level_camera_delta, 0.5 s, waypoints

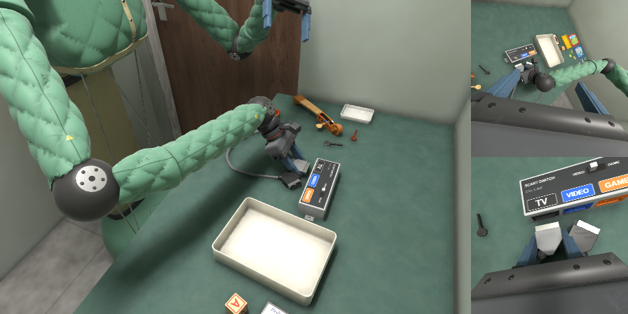R 144 702 705, 53 81 -26, -43 0 -90, 46. L 111 342 842, -8 63 -77, -86 -44 -27, 110. Camera 725, -5 68 73, 100 7 0

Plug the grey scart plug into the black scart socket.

R499490497499499500490 L500500500500500500500
